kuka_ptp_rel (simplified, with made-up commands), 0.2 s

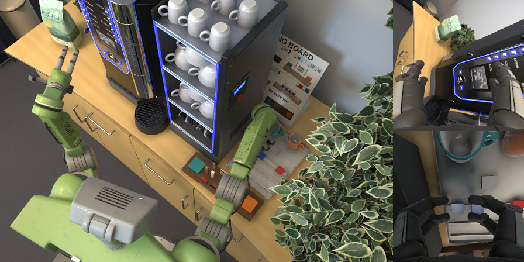R joints -3 44 35 25 135 125 -115, 693 -168 53, 7 -2 -100, -27 -96 0, 33, tips 18 -24 131, 18 25 130, -18 25 130, -18 -25 131. L joints 49 15 74 88 134 149 -92, 443 524 440, 74 50 -44, 60 -20 78, 126, tips 18 74 147, 18 -74 147, -18 -74 147, -18 74 147. Torso joints 645. Base. Camera -19 -275 1493, 39 23 -89, 47 -88 -2

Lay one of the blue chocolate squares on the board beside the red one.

R: PTP_REL {A1 -0.10, A2 0.94, A3 -0.75, A4 -0.67, A5 -0.28, A6 -0.04, A7 0.10}
R: GRIP(32.9)
L: PTP_REL {A1 -0.10, A2 0.03, A3 -0.04, A4 -0.03, A5 -0.06, A6 -0.06, A7 0.03}
